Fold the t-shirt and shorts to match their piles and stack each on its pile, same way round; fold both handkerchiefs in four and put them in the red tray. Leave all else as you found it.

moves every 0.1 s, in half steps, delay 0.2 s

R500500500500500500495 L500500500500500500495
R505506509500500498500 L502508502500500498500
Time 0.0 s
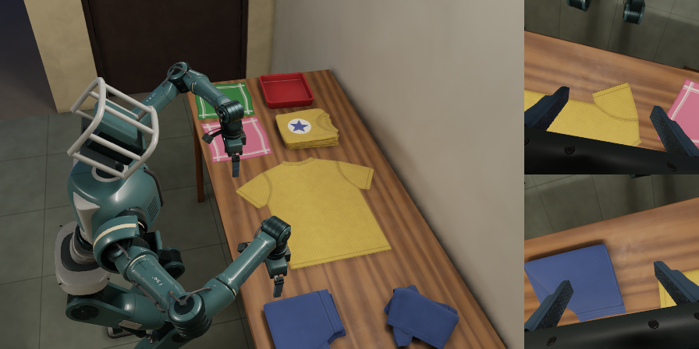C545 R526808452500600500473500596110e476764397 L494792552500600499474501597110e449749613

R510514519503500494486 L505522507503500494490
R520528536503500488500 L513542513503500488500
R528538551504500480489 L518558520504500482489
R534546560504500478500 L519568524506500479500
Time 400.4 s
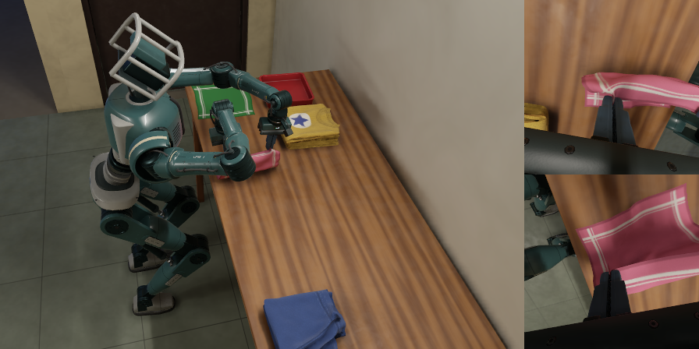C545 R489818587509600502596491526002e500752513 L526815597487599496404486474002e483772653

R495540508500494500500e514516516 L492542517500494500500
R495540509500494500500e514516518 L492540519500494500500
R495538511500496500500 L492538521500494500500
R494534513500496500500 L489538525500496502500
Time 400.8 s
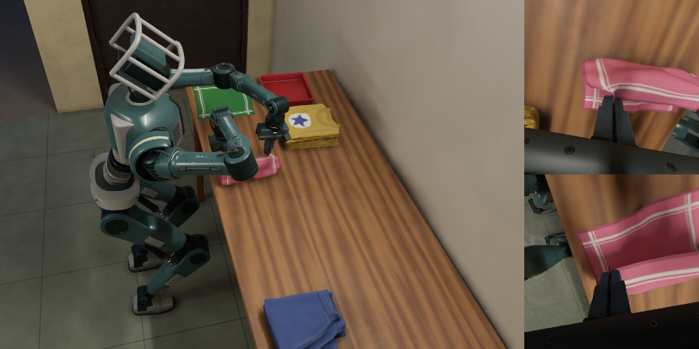C545 R488825588508600503595491530002e502755515 L525823600487599496405486470002e483776658

R492532517500496500500 L489536527500496500500
R491530523500496500500 L489534529500496500500
R491528527500496500500 L486530533500496500500
R491526529500496500500 L486528535500496502500
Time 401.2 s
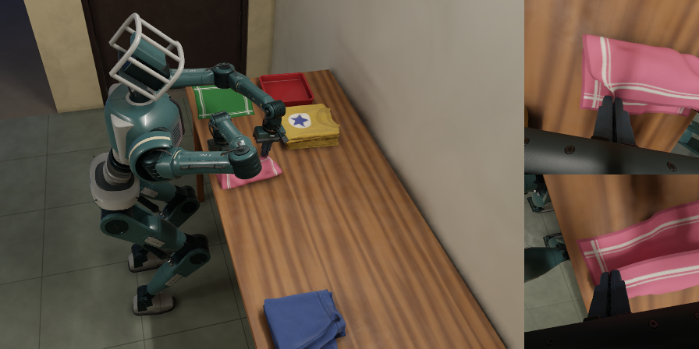C545 R487833592508600503594491533002e506759523 L523832606487599496407486467002e482782667

R491522527500496500500 L488524533500496502500
R492516521 L491518523500496500500
R494510513502498500500 L492512515
R497504508
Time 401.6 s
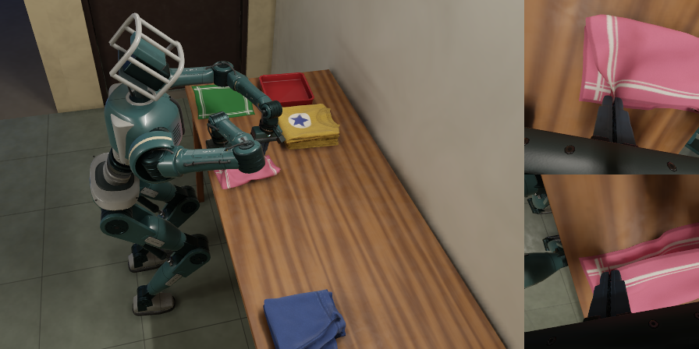C545 R485837597508600502593492536002e508760529 L521837612487599495408486465002e481784673

L500500504
hold
hold
hold
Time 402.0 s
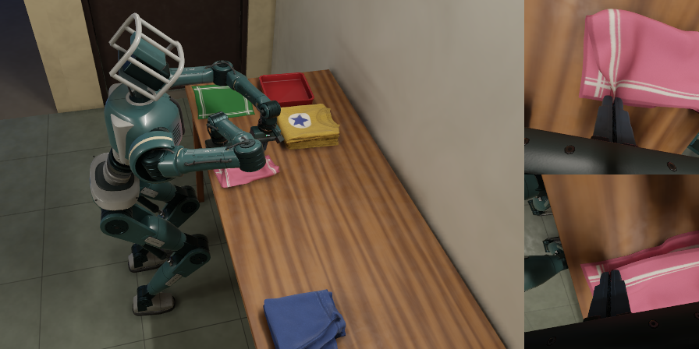C545 R484838598508600503593491536002e509761531 L520838613487599495408486464002e480785676

R500504500 L500504504
R500508504 L499508510
R497510506 L496512514
R497510506 L496510516
R497510506 L496510514
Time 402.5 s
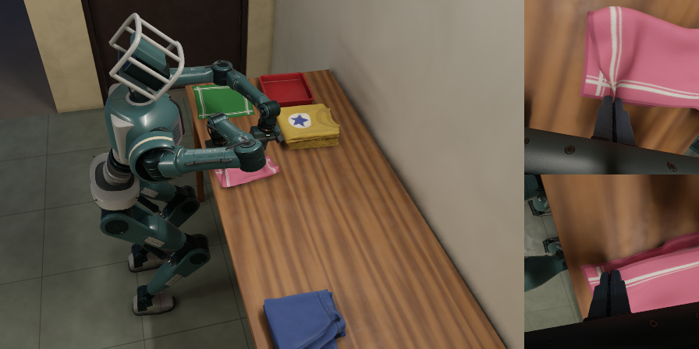C545 R484839599508600503593491536002e509762532 L520839615487599495408486464002e480785677

R500508504 L499508512
R500504502 L499506506
hold
hold
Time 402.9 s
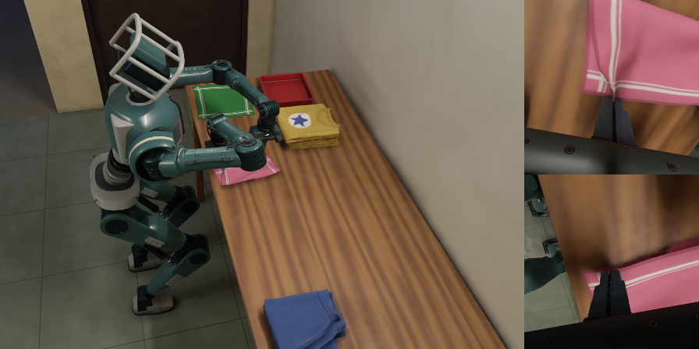C545 R484841600508600503593491536002e510763534 L519840617487599495408486464002e479786679

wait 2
L500500504
R500500500500500500510 L499500506500500500510
R498500500
R496500500500500500518 L502500502500500500522
R496500498 L504500502
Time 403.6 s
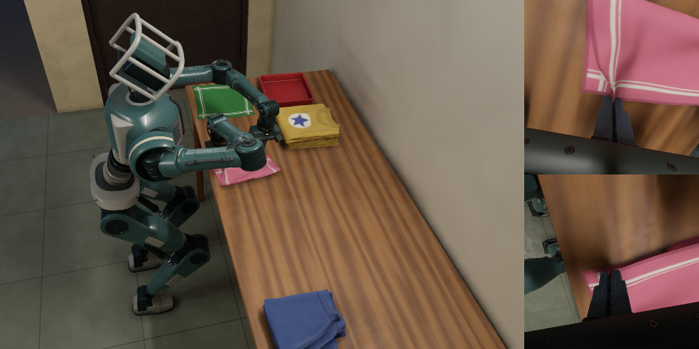C545 R484841600508600503593491536008e510763534 L519841618487599495408486464004e479787680

R496500498500500500521 L506500503500500500521
R494500497 L506500503
R494500497500500500521 L506500503500500500521
R494500499 L506500503
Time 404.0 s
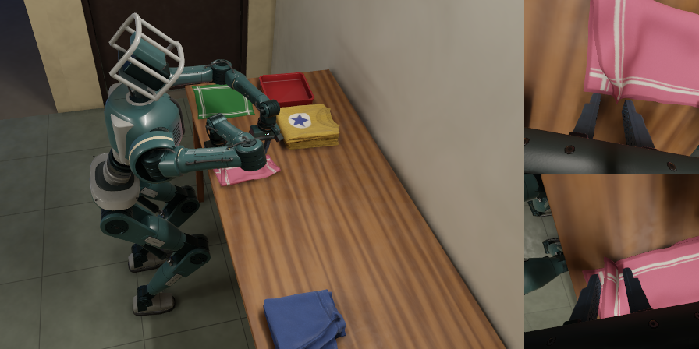C545 R483841599508600503593491536035e510763534 L520841619487599495408486464035e479787680

R494500499500500500509 L508498501500500500510
R494492497 L506492501
R496484498e494480499 L502482500
R498472500e492476497 L502472502
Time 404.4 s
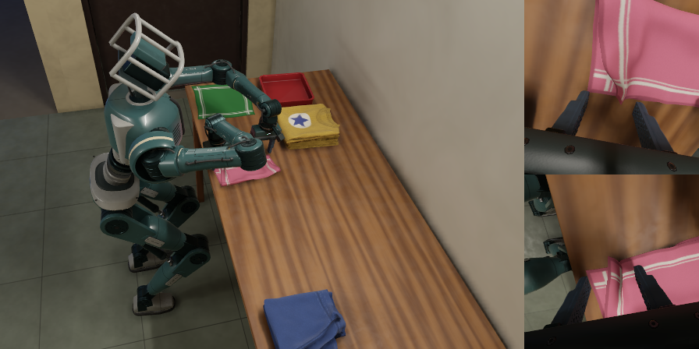C545 R482841599508600503593491536060e510763534 L521841619487599495408486464060e479786679

R496464500 L502464502
R498462500 L502462500
R498466500 L500466500
R500480500 L500480500
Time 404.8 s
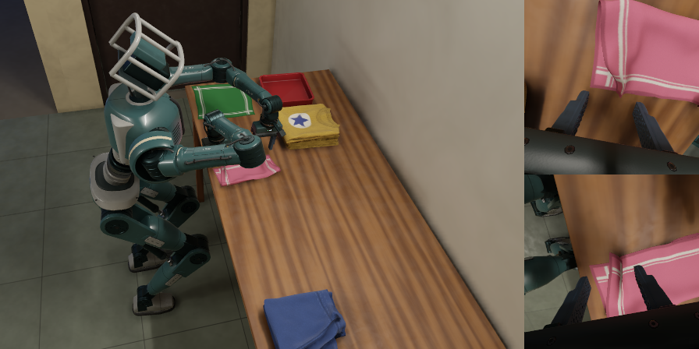C545 R481835599508600504593491536060e508758533 L522834619487599495408486464060e479783679

R500492500
hold
L500500500
hold
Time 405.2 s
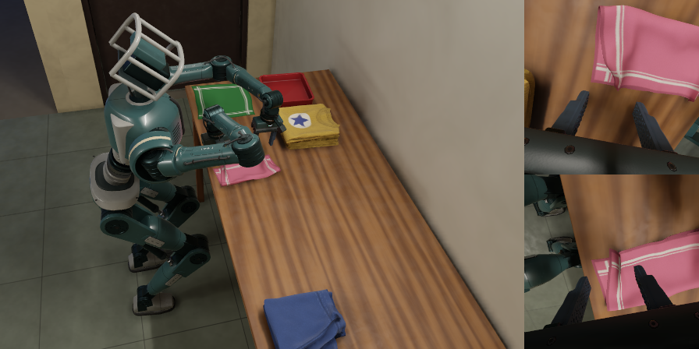C545 R481831599508600504593491536060e508757532 L522831619487599495408486464060e479781679

R500500500500502500500 L500500500500498500500
R500500498500504500500 L500500500500496500500
R503500494500506500500 L500500502500494500500
R503500492500510500500 L498498504502490500500
R503498490500514502500 L498498504502486498500
R503496490502516502500 L498498504502484498500
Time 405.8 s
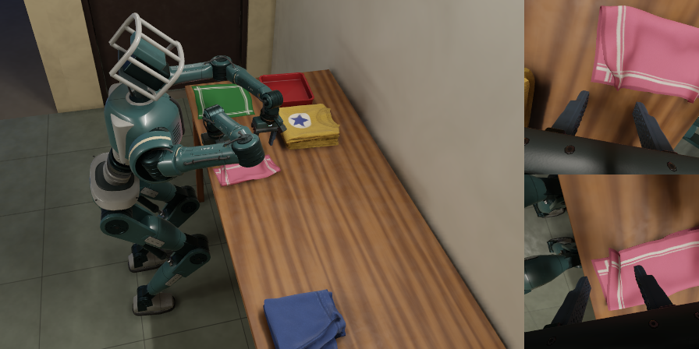C545 R481831598508600503594491534060e508756532 L522831619487599495409486462060e479781679

R505496489502518502500 L498498504502480498500
R506496487502522500500 L496496504502478498500
R506496483502524500500 L495496506502476498500
R506496483502526502497 L495496506502474498497
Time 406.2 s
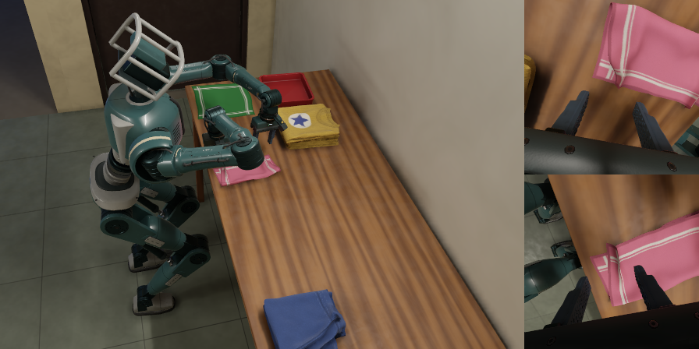C545 R482830596507600503597492523060e507757528 L521830620489599495414488451060e479781681

R508496483502528502497 L495498506502472500500
R510496483502528502500 L494498503504472500500
R510496483502528502500 L492496503504470498500e495486509
R510498483502528502500e491496475 L494496503504470498500
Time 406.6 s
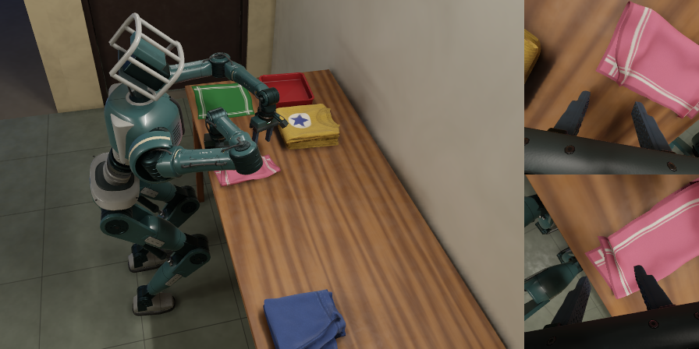C545 R483830593506600503600493504060e506757523 L520829621490599494424489435057e478780683

R510498483502528502500 L493498505502470498500
R512496483502528502500 L492498503502472498500
R512498483502530502500 L492498503502472498500
R512498483502530502500 L492498501504470498497
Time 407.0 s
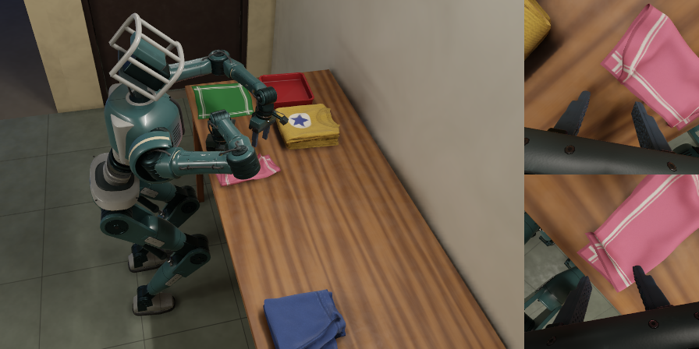C545 R485829589505600503598495483057e504756518 L519829622492600495440492420057e477778685

R512498485502528502500 L492498501504470498500
R512498485504528502500 L492500499502470498500
R512498483502530502500 L494500499502470498500
R512500483502532502500 L492500499502470500500
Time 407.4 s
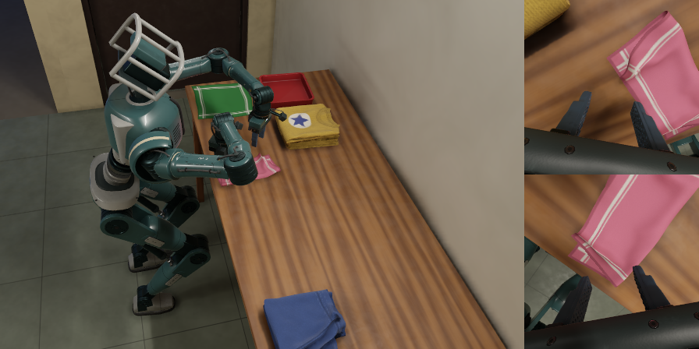C545 R488828586504600504593498463057e502757513 L517828622495600496459495409054e476777686

R514500483502536502500 L492500497502468500500
R516500484502538502497 L490500497500464500500
R518500484500538502500e490498481 L489500495500464500500
R520500484500538504500e490498483 L488500497500464500500
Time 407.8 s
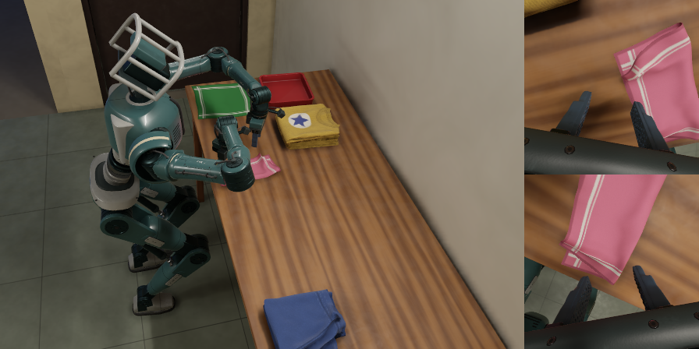C545 R491828582503600504579500439055e500759506 L515828622496600497484496401054e475777687

R522500482502538504500e488500481 L488500497500464500500
R524500483502538502500e488504479 L489500495500464500500
R524500483500540502500 L487500494500464500500
R524500485500540502500 L487500494500464500500
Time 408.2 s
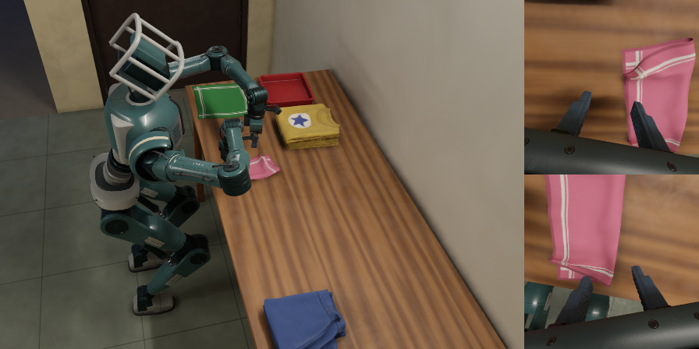C545 R495828579501600504562502421054e498759503 L513828621497600496508496400054e475776688

R526498485502538502500 L487498494500464500500
R526500487502538502500 L487500494500464500500
R524500487500540502500 L487500494500464502500
R521500490500540502500 L487500494500464502500
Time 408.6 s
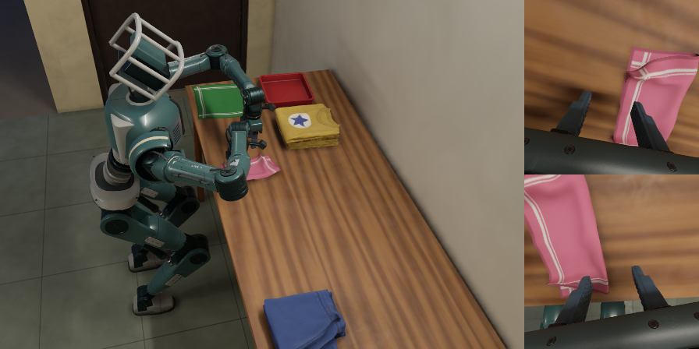C545 R500828575501600505537504407054e496760499 L510828620498600495534496406054e474776689

R521500492500538502500 L489500493500464500500
R519500494502538502500 L489500493500464500497
R517500496502538502500 L491500495500464500500
R514500498502538502500e498494500 L491500495500464500500
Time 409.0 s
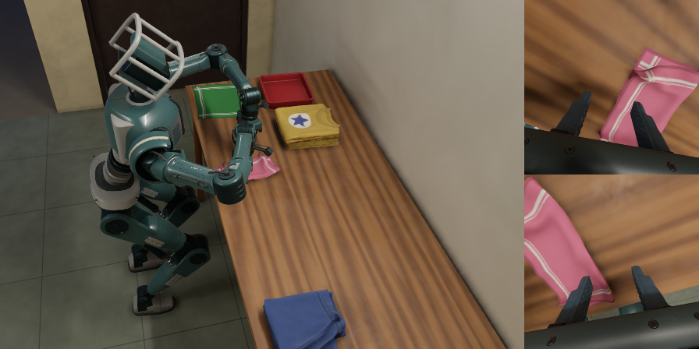C545 R505828573500600504508504400054e495761498 L507828619499600495557497418054e474775690

R512500501500536502500 L491502495500466500500
R512500503500534502500 L492502495500468502500
R510502503500532502500 L495502493500468502500
R509504505500530502497 L495502491500470500500
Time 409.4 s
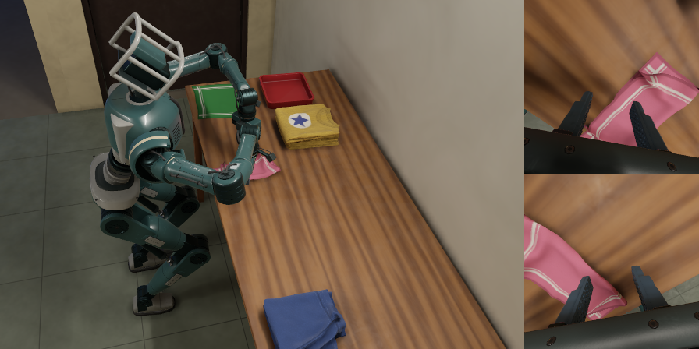C545 R508828573500600505480505402054e494760497 L505828618500600495577497436051e474774690

R507506507500530502500 L495504489498470500500
R507506509500530502500 L495506489498470500500
R507508509500530502500 L495508489500470502500
R507508511500530502500 L495508487500470502500
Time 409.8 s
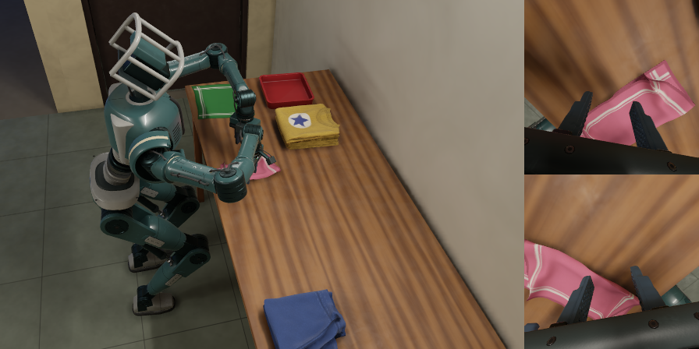C545 R510829574499600505458504409051e495760499 L504829616500600494589497455051e474774689

R507508511500530502500 L497510488498470500500
R507508513500528502500e507494513 L497510488498472500500
R505510513502528502500e506494515 L497510488500472500500
R502510514500528502500 L499510488500472500500
